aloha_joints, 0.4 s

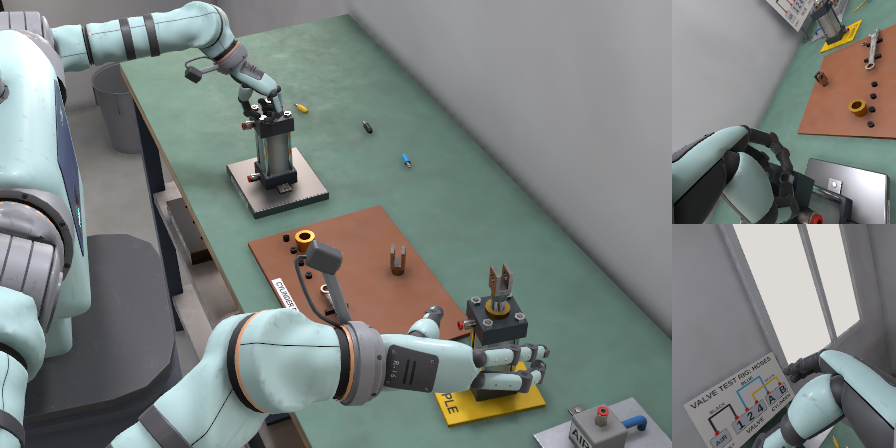R joints -26 77 43 129 70 -52 124, 409 -418 491, 72 57 -39, 63 -77 4, 81, tips 13 -10 103, 18 89 104, 3 90 105. L joints -10 62 9 96 100 -69 -13, 367 487 165, 1 0 -100, -90 43 -1, 1, tips 10 -28 91, 20 -47 92, 6 -37 61. Torso joints 426. Base. Camera 161 -938 1066, 18 76 -62, 97 -25 -3
[-0.168, 1.074, 0.157, 1.680, 1.749, -1.204, -0.233, 0.02, 0.010, -0.028, 0.091, 0.020, -0.047, 0.092, 0.006, -0.037, 0.061, -0.451, 1.348, 0.745, 2.258, 1.219, -0.906, 2.163, 1.00, 0.013, -0.010, 0.103, 0.018, 0.089, 0.104, 0.003, 0.090, 0.105, 0.426, 0.000, 0.000, 0.000]

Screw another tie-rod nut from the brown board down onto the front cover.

[-0.167, 1.074, 0.155, 1.678, 1.749, -1.205, -0.234, 0.07, 0.006, -0.026, 0.090, 0.024, -0.051, 0.091, 0.006, -0.037, 0.061, -0.451, 1.348, 0.746, 2.258, 1.219, -0.906, 2.162, 1.00, 0.013, -0.010, 0.103, 0.018, 0.089, 0.104, 0.003, 0.090, 0.105, 0.426, 0.000, 0.000, 0.000]
